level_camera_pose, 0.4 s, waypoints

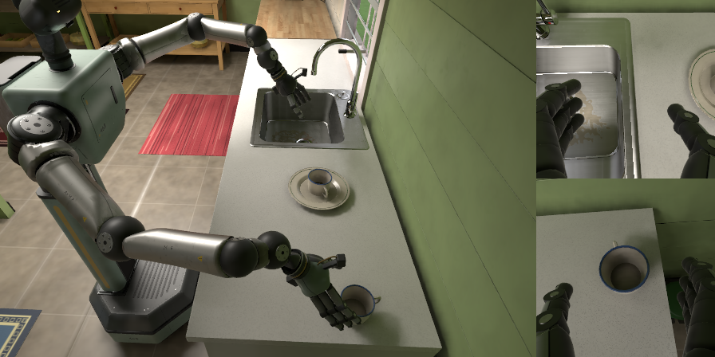R 176 709 379, 71 70 -1, -2 0 -100, 126, tips 0 -74 145, 23 72 147, 0 72 147, -23 72 147. L 135 643 1122, 58 81 -9, -16 0 -99, 101, tips 0 60 145, 23 -59 147, 0 -59 147, -23 -58 147. Camera 815, 0 67 74, 100 0 0
R544677345571570499498500400126t500500500i500500500m500500500r500500500 L534661530558581491484500401101t500500500i500500500m500500500r500500500

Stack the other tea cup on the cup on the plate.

R550685345571570499499500400110t500512501i500492500m500492500r500492500 Lt500501500m500500499r500499500
